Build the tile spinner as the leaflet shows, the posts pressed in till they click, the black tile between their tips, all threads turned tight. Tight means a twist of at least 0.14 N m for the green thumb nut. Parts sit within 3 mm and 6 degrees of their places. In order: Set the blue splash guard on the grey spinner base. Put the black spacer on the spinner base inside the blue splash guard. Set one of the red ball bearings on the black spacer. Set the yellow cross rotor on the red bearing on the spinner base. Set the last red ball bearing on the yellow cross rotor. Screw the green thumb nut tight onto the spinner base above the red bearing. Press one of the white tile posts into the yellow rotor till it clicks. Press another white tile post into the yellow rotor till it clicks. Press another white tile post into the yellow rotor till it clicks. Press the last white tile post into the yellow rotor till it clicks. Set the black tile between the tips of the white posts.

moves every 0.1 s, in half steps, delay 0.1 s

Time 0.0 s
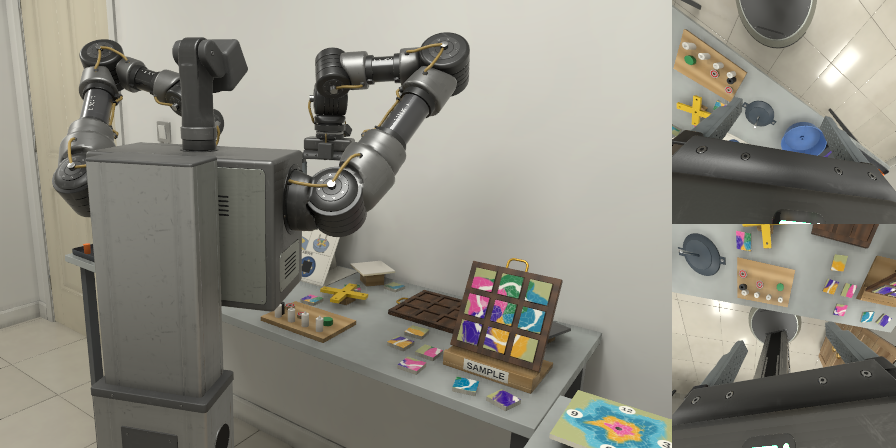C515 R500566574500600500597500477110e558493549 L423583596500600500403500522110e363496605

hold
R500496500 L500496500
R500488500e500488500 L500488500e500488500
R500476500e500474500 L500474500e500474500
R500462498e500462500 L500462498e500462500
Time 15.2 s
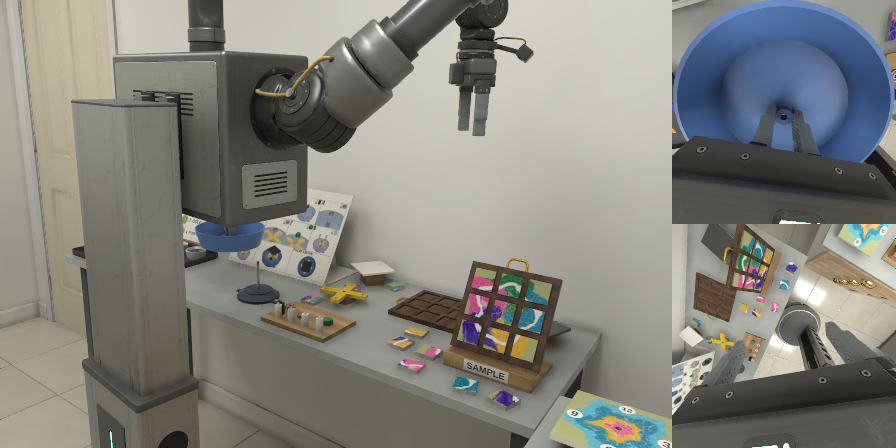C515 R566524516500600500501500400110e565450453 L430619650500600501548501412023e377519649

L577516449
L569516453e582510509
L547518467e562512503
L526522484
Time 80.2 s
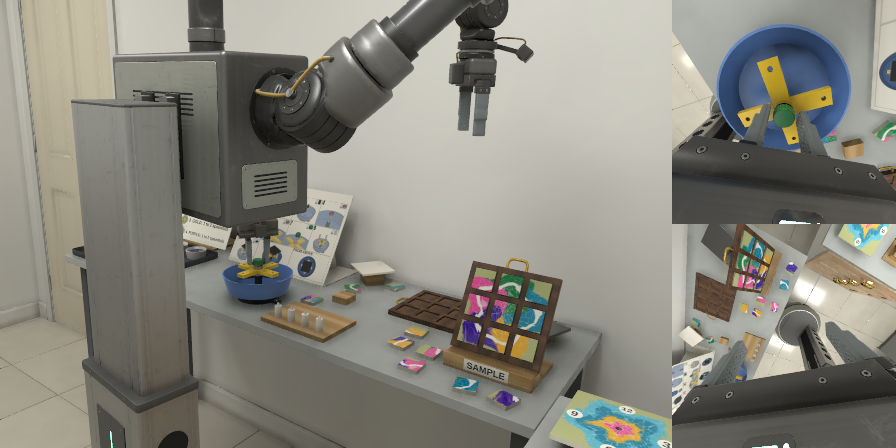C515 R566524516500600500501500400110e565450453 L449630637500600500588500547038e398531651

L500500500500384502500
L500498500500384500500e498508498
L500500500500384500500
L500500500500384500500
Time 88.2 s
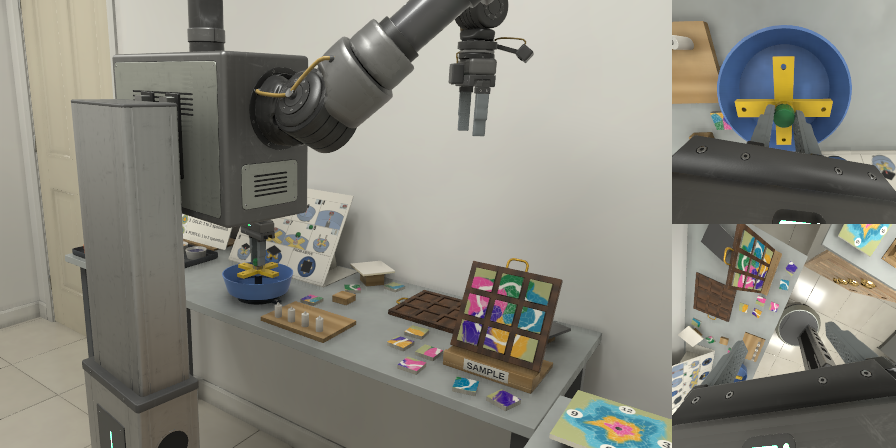C515 R566524516500600500501500400110e565450453 L449630637500600500446500584027e396536650

L500500500500614500500
L500500500500618500500e508490502
L500500500500616500500
L500500500500616500500
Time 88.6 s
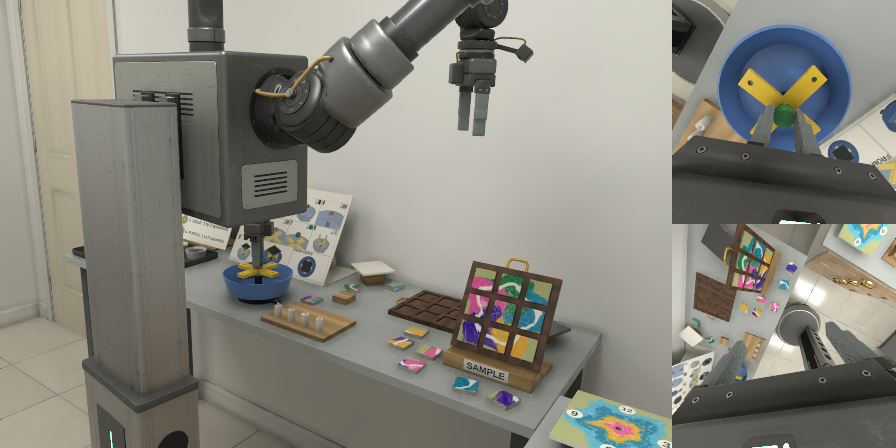C515 R566524516500600500501500400110e565450453 L449631637500600500526500597027e397534650

L500500500500616500500e508486504
L500500500500616500500
L500500500500616500500
L500500500500616500500
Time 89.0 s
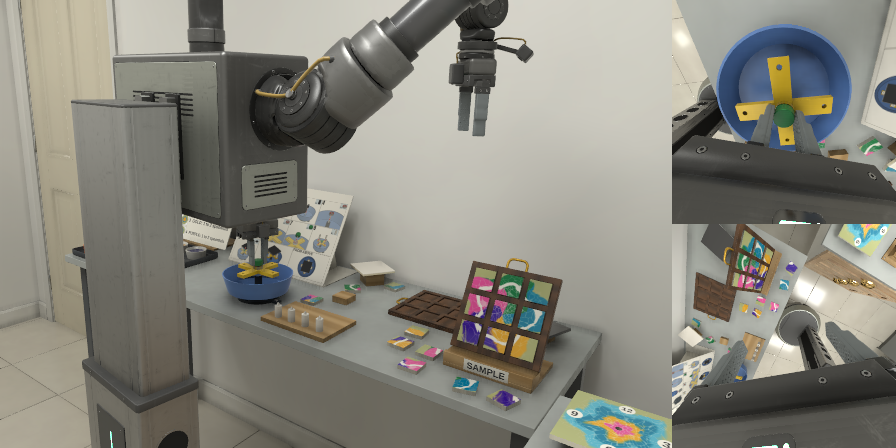C515 R566524516500600500501500400110e565450453 L449631637500600500589500546027e398532651

L500500500500616500500e510488502
L500500500500616500500
L500500500500616500500
L500500500500618500500e510488502
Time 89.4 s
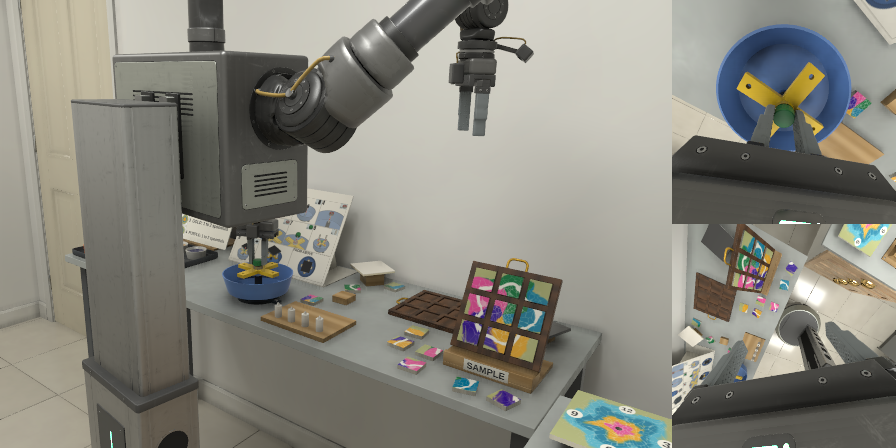C515 R566524516500600500501500400110e565450453 L449631637500600500594500465027e399530652

L500500500500616500500
L500500500500616500500
L500500500500614500500e510486502
L500500500500614500500
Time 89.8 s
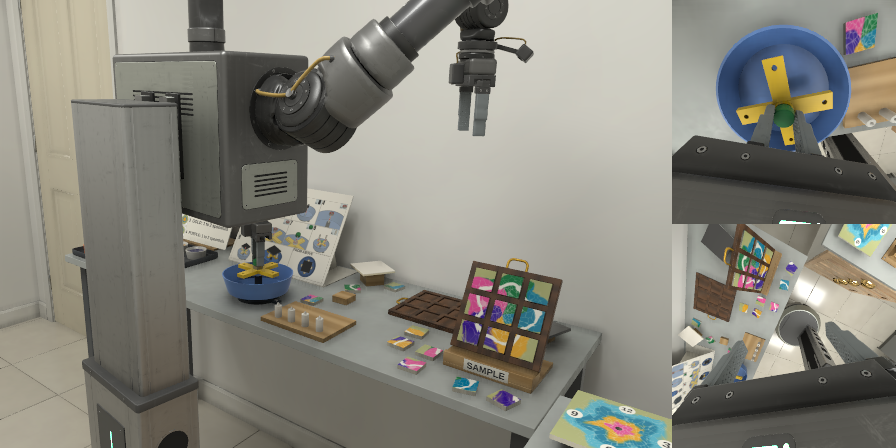C515 R566524516500600500501500400110e565450453 L450631637500600500537500407027e401527652

L500500500500618500500
L500500500500618500500
L500500500500616500500e510486502
L500500500500612500500
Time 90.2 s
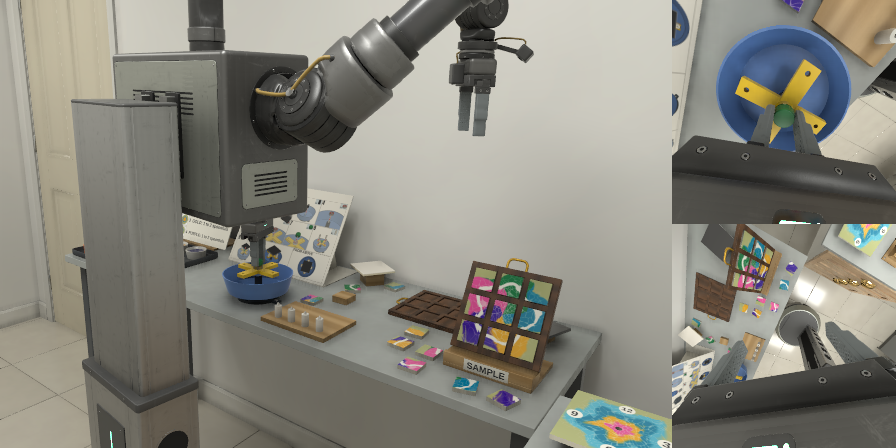C515 R566524516500600500501500400110e565450453 L449631637500600500456500410027e403525652

L500500500500590500500
L500500500500564500511
L500500500500534500500
L500500500500506500500
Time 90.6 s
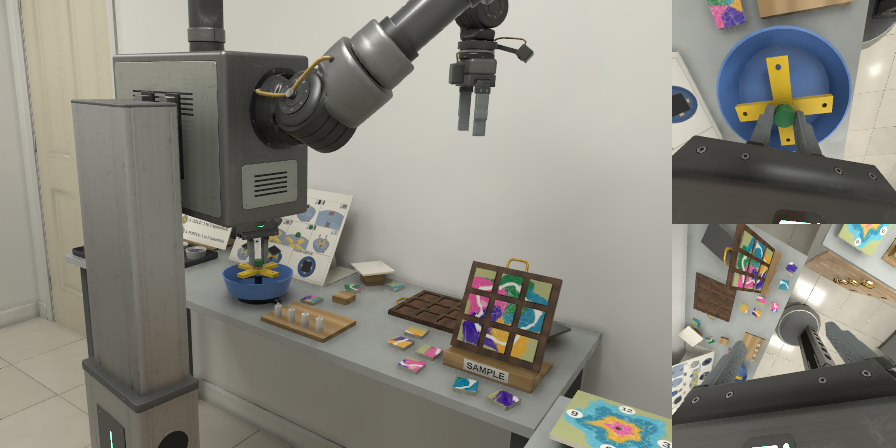C515 R566524516500600500501500400110e565450453 L450631637500600500414500450035e404523652

L498500500500456500500e498500500
L498500500500412500500
L500500500500388500500
L500500500500384500500
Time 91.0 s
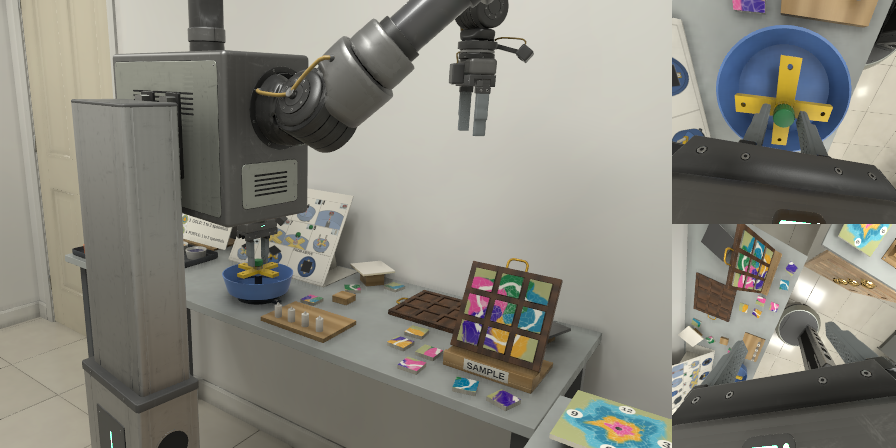C515 R566524516500600500501500400110e565450453 L449631637500600500439500421038e404523652

L500500500500384500500
L500500500500384500500e496510498
L500500500500382500500
L500500500500384500500
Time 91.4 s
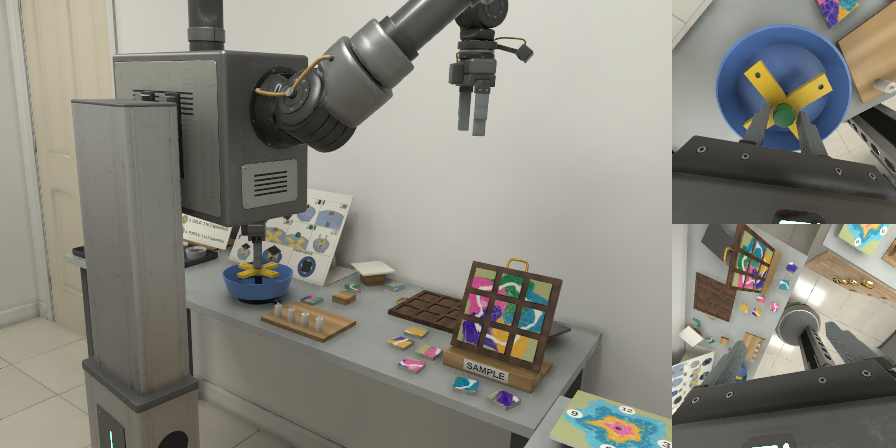C515 R566524516500600500501500400110e565450453 L449631637500600500519500402038e402526652

L498500500500386500500
L500500500500386500500e496510498
L500500500500384500500
L500500500500384500500
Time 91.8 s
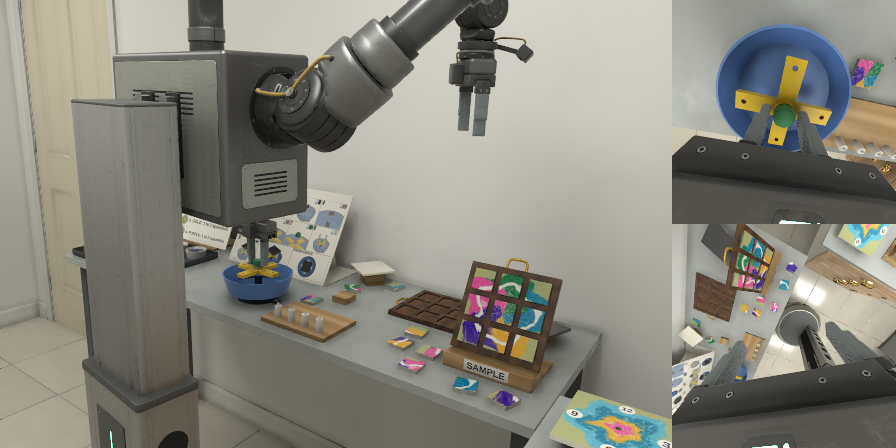C515 R566524516500600500501500400110e565450453 L449631637500600500585500448038e400529652

L500500500500384500500
L500500498500384500500e498508498
L500500500500386500500
L500498500500384500500
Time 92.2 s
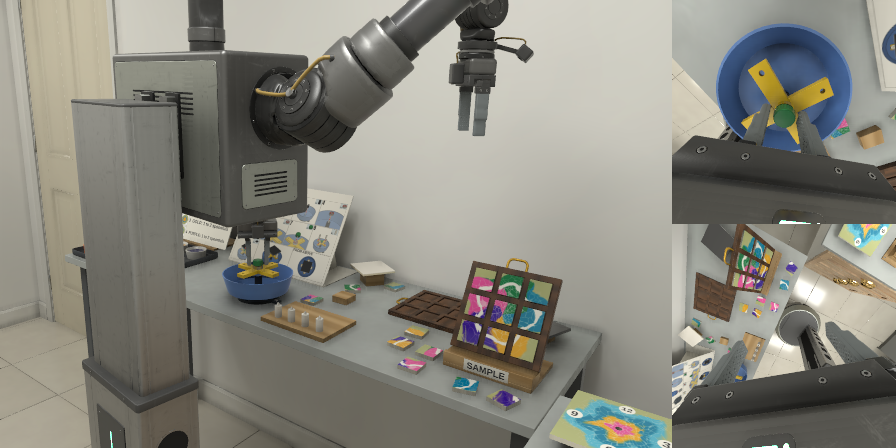C515 R566524516500600500501500400110e565450453 L449631637500600500596500528038e398531651

L500500500500384500500
L500500500500384500500
L500500500500384500500e498508498
L498500500500384502500
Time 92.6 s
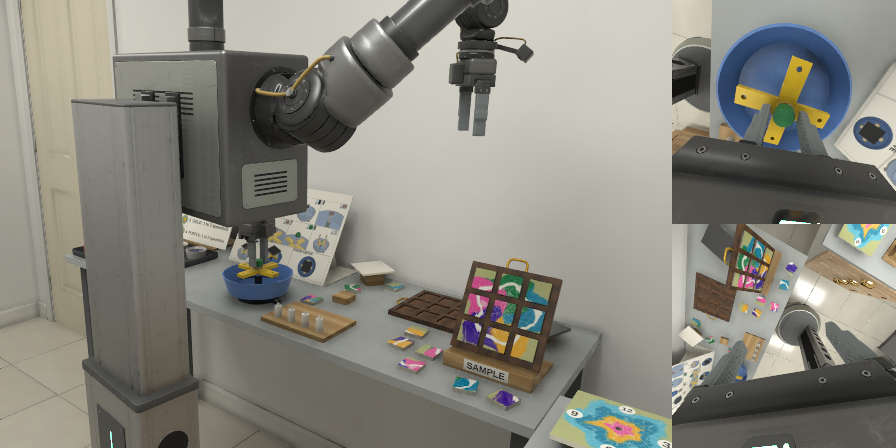C515 R566524516500600500501500400110e565450453 L449631637500600500543500590038e397534651

L500500500500384500500
L500500500500384500500
L500500500500386500500e498508498
L500500500500390500500
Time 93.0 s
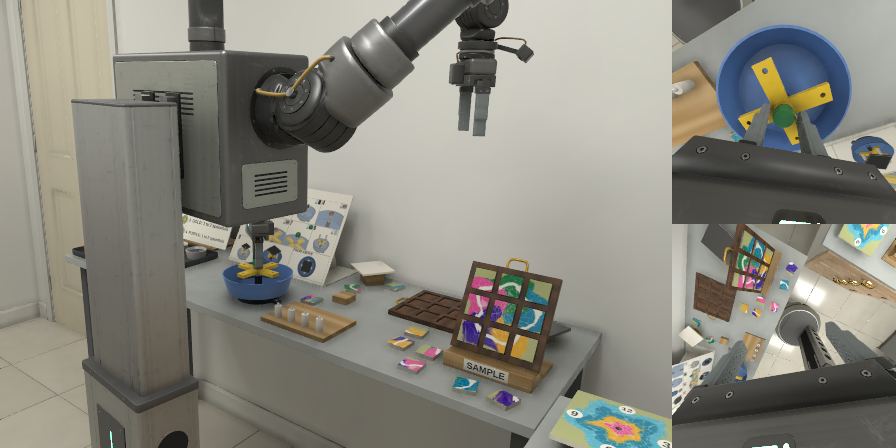C515 R566524516500600500501500400110e565450453 L449631637500600500463500593038e396536650

L500500498500408500500
L500500500500436500476
L500500500500466500500
L500500500500486500500
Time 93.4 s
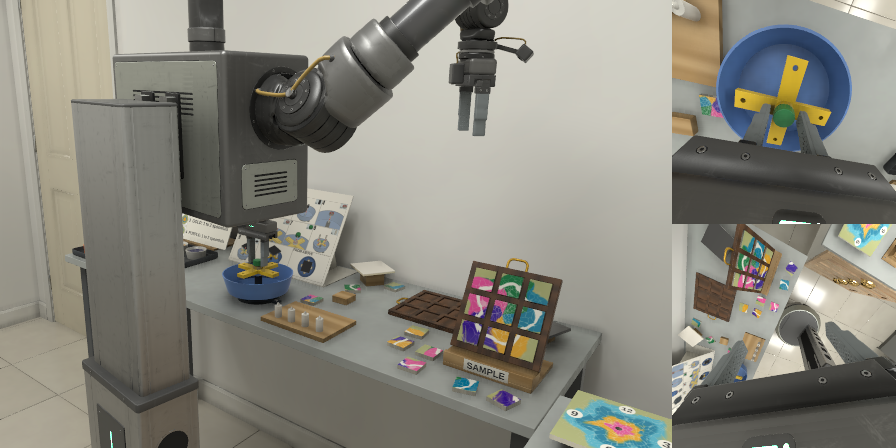C515 R566524516500600500501500400110e565450453 L449631637500600500418500557033e396537650

hold
hold
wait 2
L500500500500544500500
L500500500500588500500e502488504
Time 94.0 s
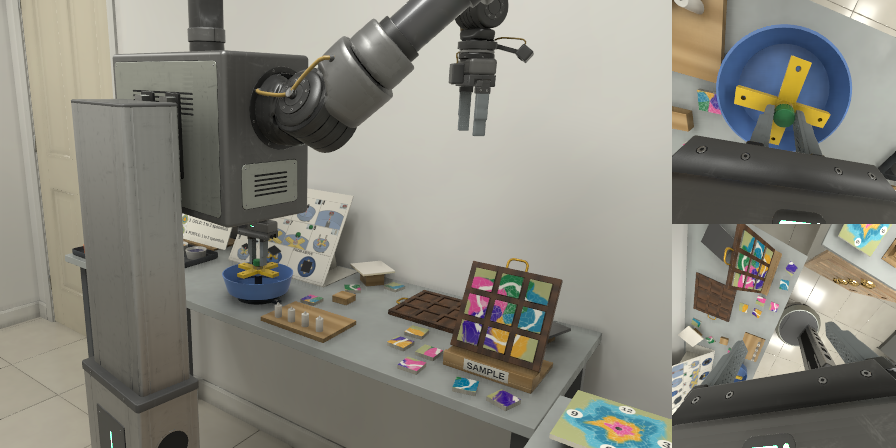C515 R566524516500600500501500400110e565450453 L449631637500600500416500554028e396538650

L500500500500610500500
L500500500500612500500
L500500500498612500500e502486504
L500500500498610500500
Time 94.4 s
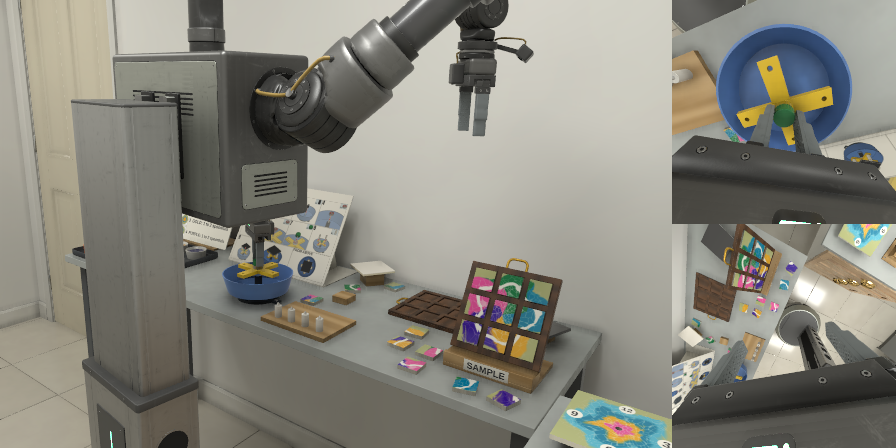C515 R566524516500600500501500400110e565450453 L449631637500600500471500596028e397536650

L500500500500612500500
L500500500500612500500
L500500500498612500500e504486504
L500500500500612500500
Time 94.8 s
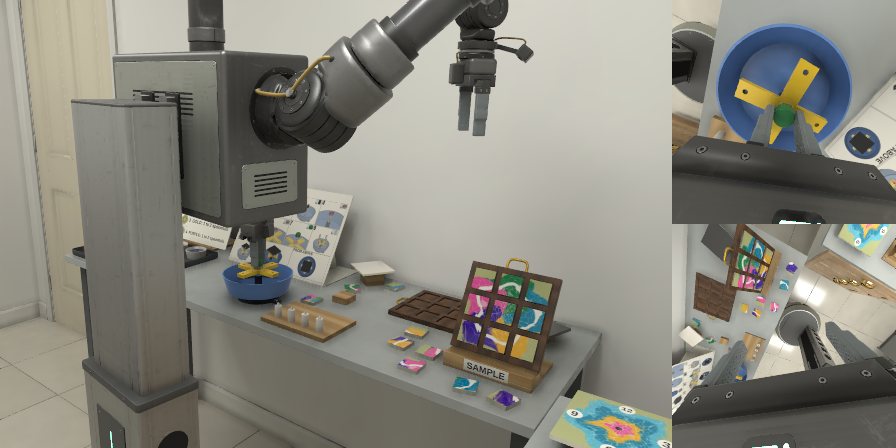C515 R566524516500600500501500400110e565450453 L449631637500600500548500588028e397534651

L500500500500610500500
L500500500500610500500
L500500500500612500500e506484504
L500500500500612500500
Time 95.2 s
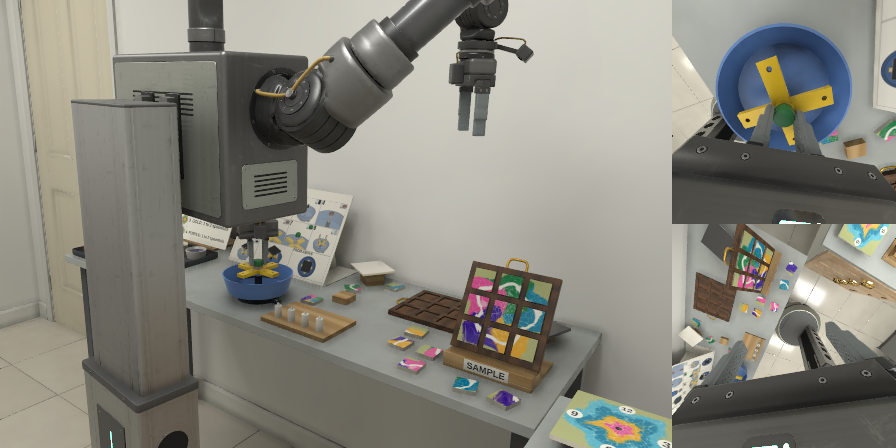C515 R566524516500600500501500400110e565450453 L449631637500600500596500526028e398532651

L500500500500614500500
L500500500500612500500
L500500500500610500500
L500500500500612500500e512486502
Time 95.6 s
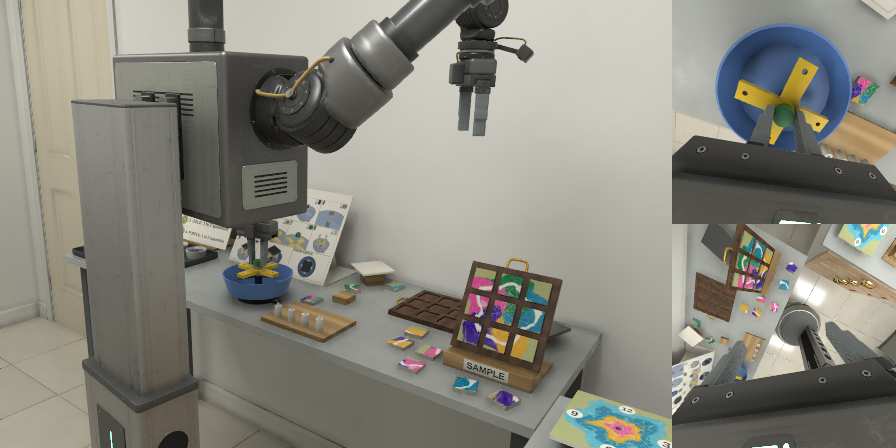C515 R566524516500600500501500400110e565450453 L449631637500600500586500449028e400529652

L500500500500614500500
L500500500500612500500
L500500500500610500500
L500500500500610500500e512486502
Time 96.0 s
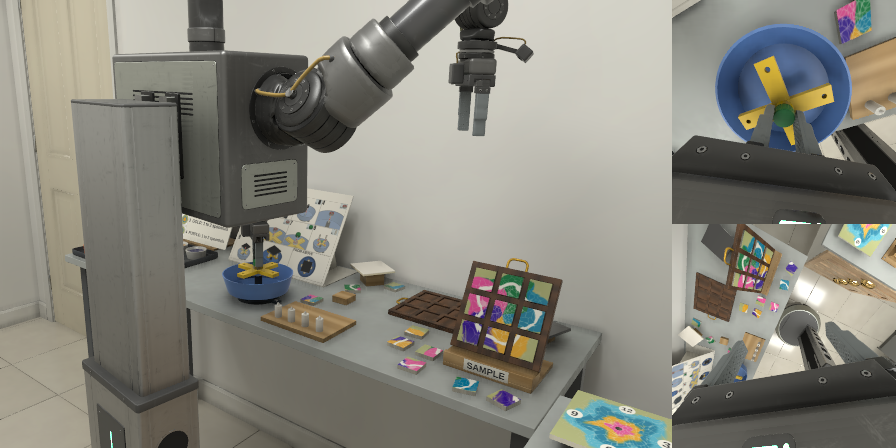C515 R566524516500600500501500400110e565450453 L449631637500600500522500403028e401527652

L500500500500612500500
L500500500500612500500
L500500500500612500500
L500500500500604500500e510484502
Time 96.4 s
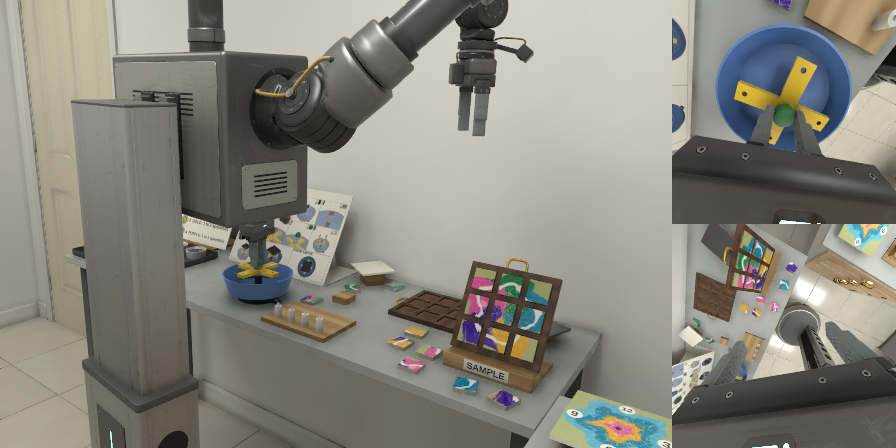C515 R566524516500600500501500400110e565450453 L449631637500600500446500416027e403524652

L500498500500570500500
hold
hold
hold
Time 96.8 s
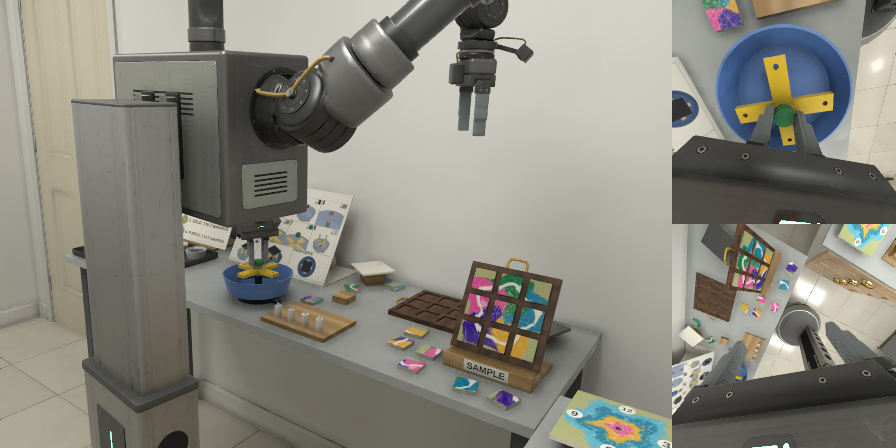C515 R566524516500600500501500400110e565450453 L449631637500600500413500451028e405522653

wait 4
L500496498500504500516
hold
L500496498500502500500
hold
L500500500
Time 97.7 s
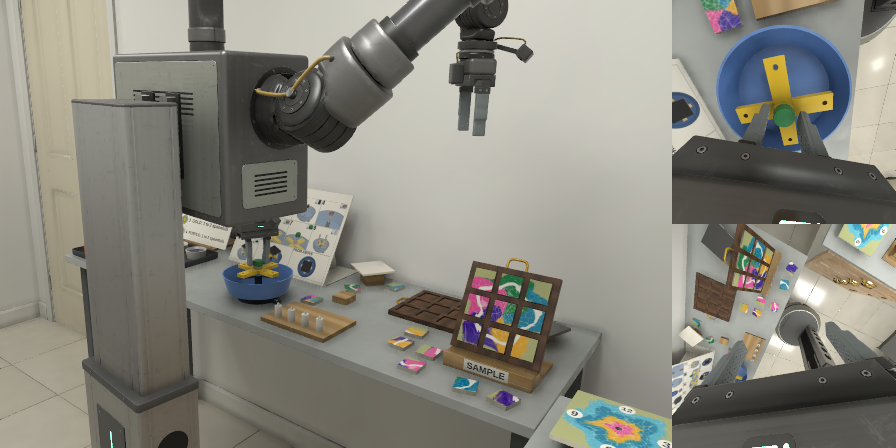C515 R566524516500600500501500400110e565450453 L449631637500600500412500452044e405522653

hold
L500494500
L500478500
L504462490500500500491
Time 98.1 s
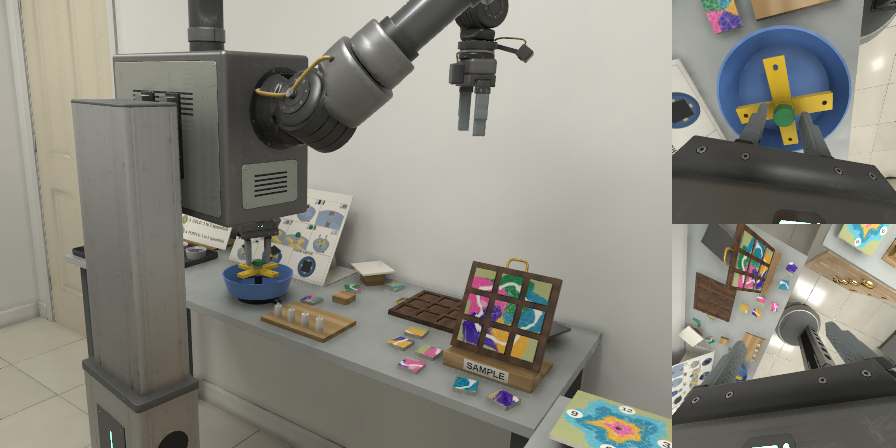C515 R566524516500600500501500400110e565450453 L449630637500600500412500452044e405522653

L510454474
L521462452
L533482429
L539504415
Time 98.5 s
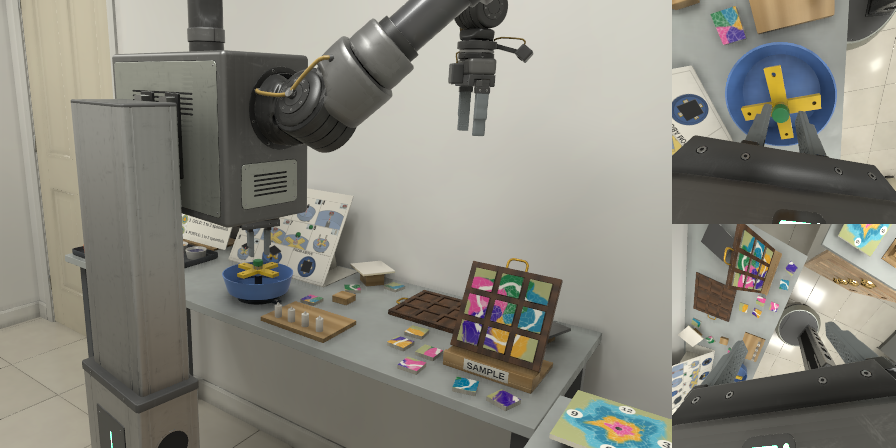C515 R566524516500600500501500400110e565450453 L452622632500600500412500452035e406517653

L542520409
L541530411e592536480
L539540413e594544472
L535548417e587548469
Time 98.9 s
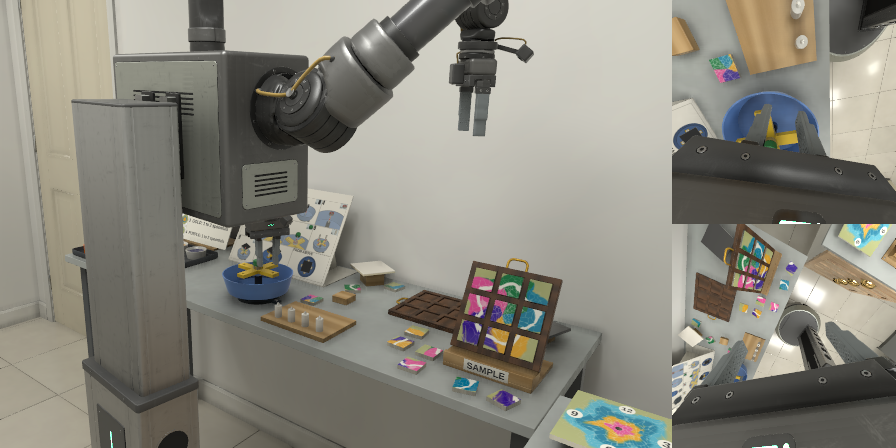C515 R566524516500600500501500400110e565450453 L460625614500600500412500452035e424522650

L533550425
L527542440
L519532456
L512520474
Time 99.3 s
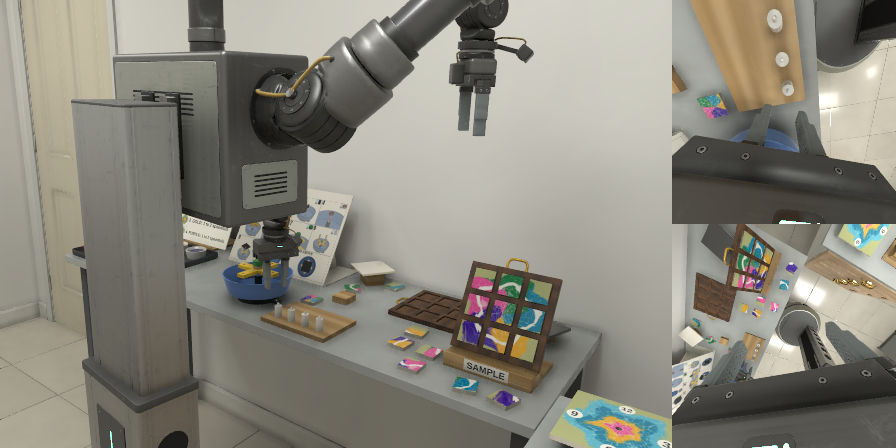C515 R566524516500600500501500400110e565450453 L467635598500600500412500452035e440533643

L504508488
hold
hold
hold
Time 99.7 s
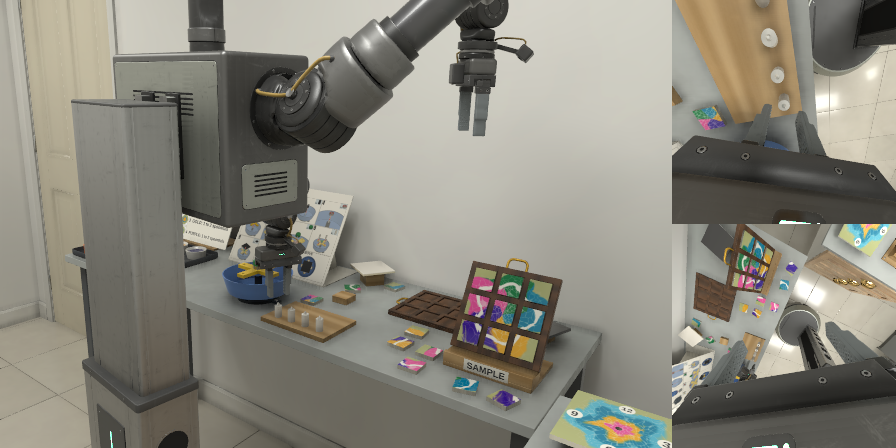C515 R566524516500600500501500400110e565450453 L468638594500600500412500452035e443536640

hold
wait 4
L500502502
hold
hold
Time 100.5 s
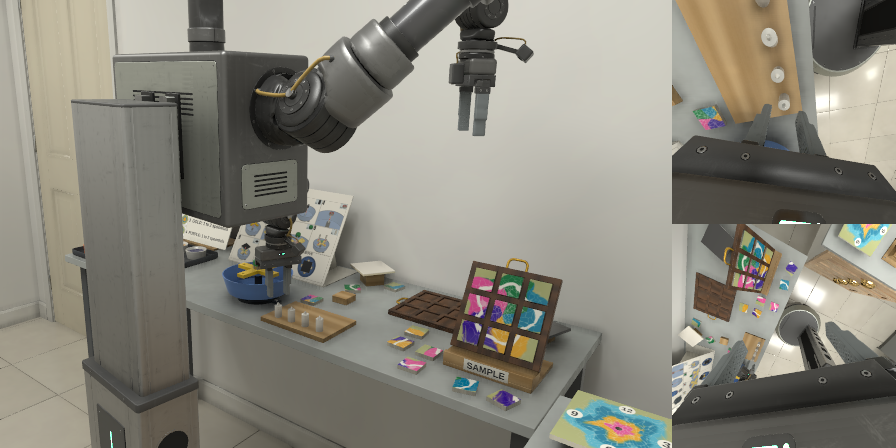C515 R566524516500600500501500400110e565450453 L468638595500600500412500452035e443536641

hold
L498516500
L498532500
L500546500
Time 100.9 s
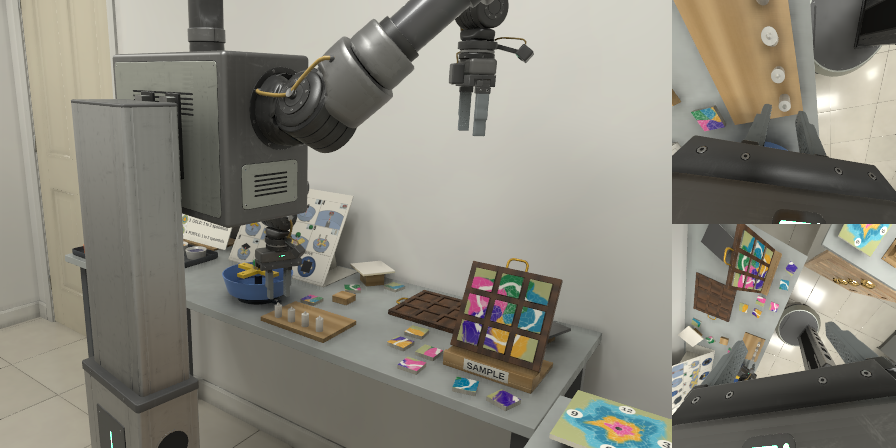C515 R566524516500600500501500400110e565450453 L468640595500600500412500452035e443537640

L502550500
L500542500
L500528500
L500512500
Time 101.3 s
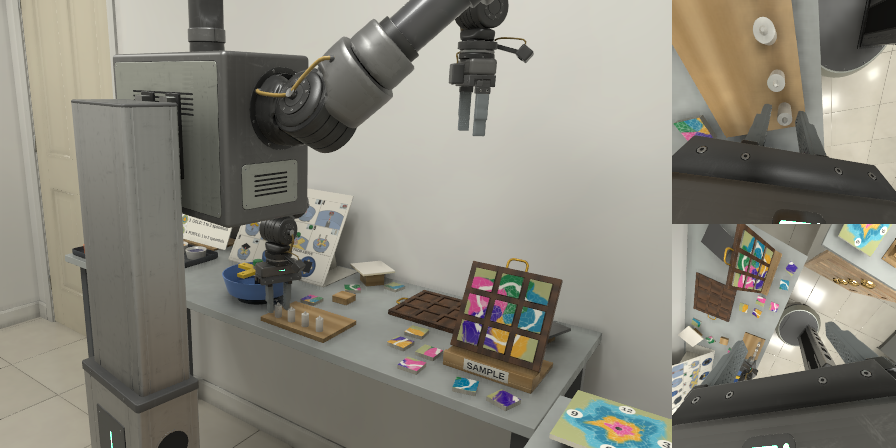C515 R566524516500600500501500400110e565450453 L468649595500600500412500452035e442544639

hold
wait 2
L500500500500500500465
hold
hold
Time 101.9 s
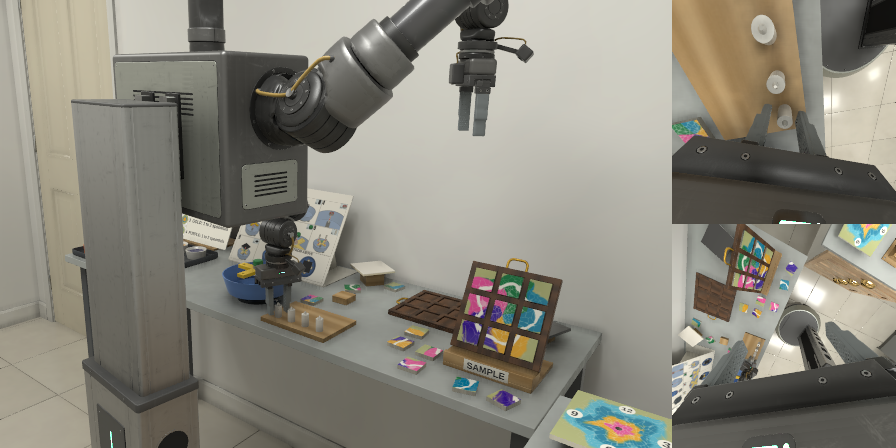C515 R566524516500600500501500400110e565450453 L468650595500600500412500452035e442545638

hold
hold
hold
L498498500
L500486500
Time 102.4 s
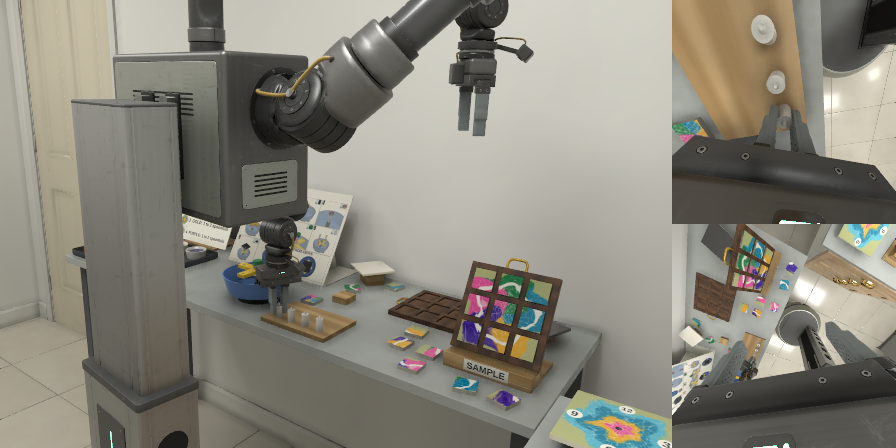C515 R566524516500600500501500400110e565450453 L468650595500600500412500452018e442545638

L500470500
L500450500
L500438500
L500442500
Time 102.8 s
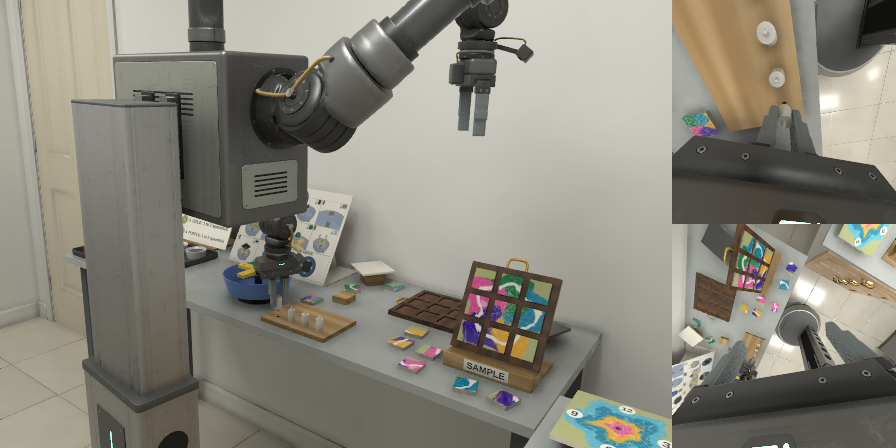C515 R566524516500600500501500400110e565450453 L468642595500600500412500452018e442541640

L498456500
L500476500
L500490500
hold
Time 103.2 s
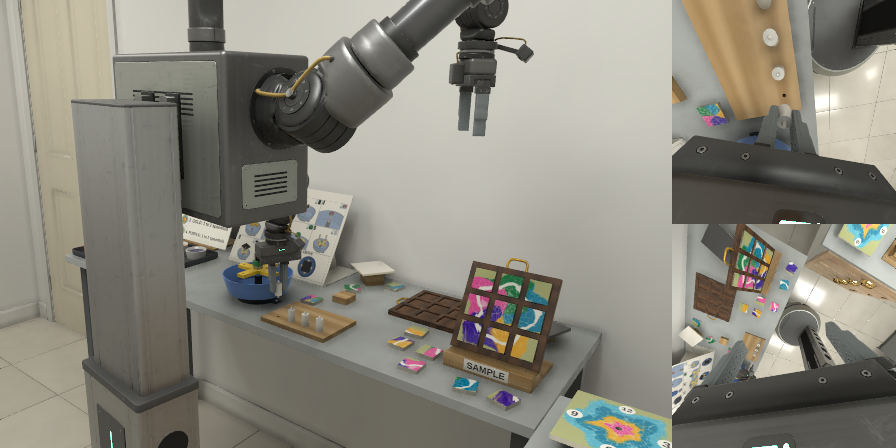C515 R566524516500600500501500400110e565450453 L468635595500600500412500452018e443534641

L500500500
hold
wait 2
L492492512500498500500e490486508
L482482528500496500500e472476518
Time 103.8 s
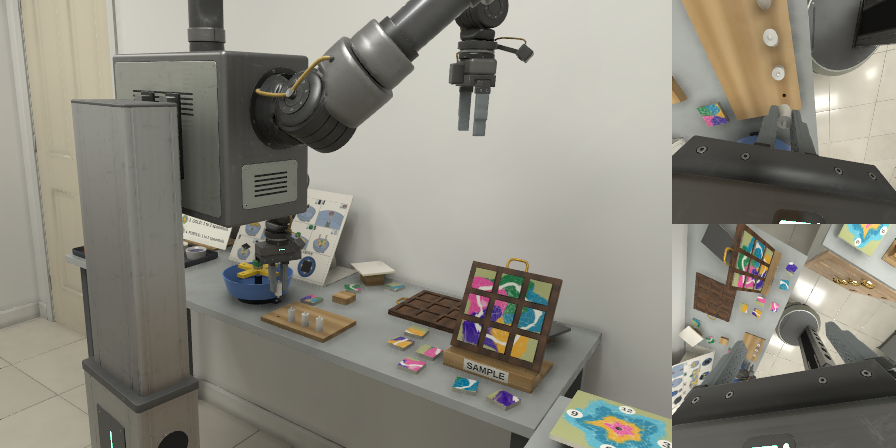C515 R566524516500600500501500400110e565450453 L468635595500600500412500452018e443534641

L471468548500492500500e447464531
L459456565500490500500e427450537
L453450577500488500500
L449452581500486500500
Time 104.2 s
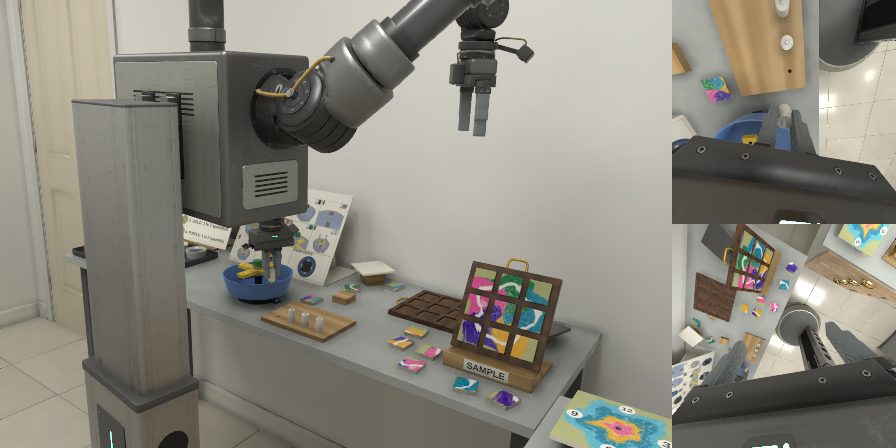C515 R566524516500600500501500400110e565450453 L462627606500600500415500447018e433527647

L449458583500486500500
L447462587500486500500
L446472591500484500500
L446482591500484500500
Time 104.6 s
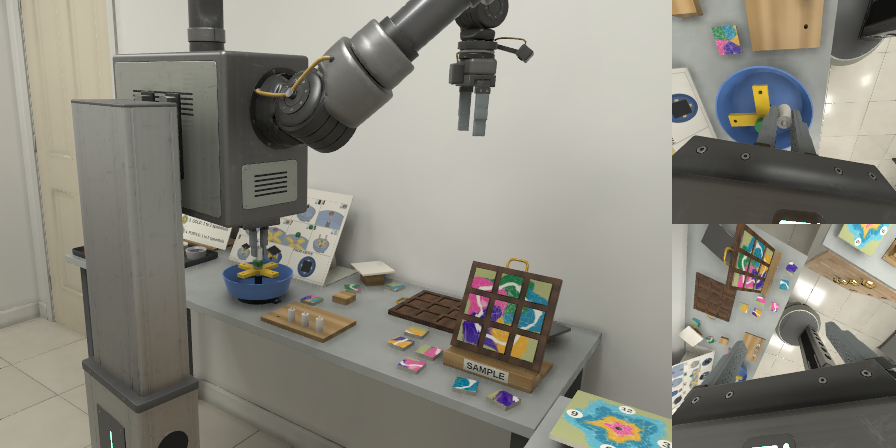C515 R566524516500600500501500400110e565450453 L451618624500600500421500438018e411517653

L447492587500486502500e418482499
L449500583500488502500e432488495
L461504565502490500500
L473504544502492500500
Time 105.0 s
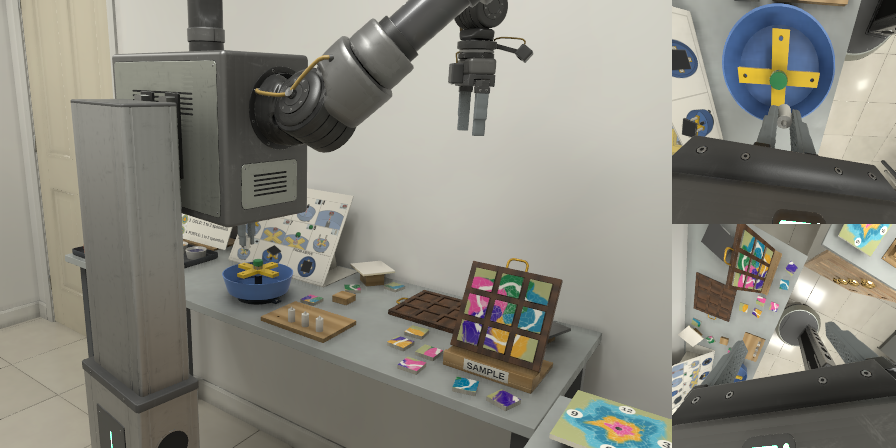C515 R566524516500600500501500400110e565450453 L440617642500600499428499431018e392513652

L486500522
hold
L500500500
hold
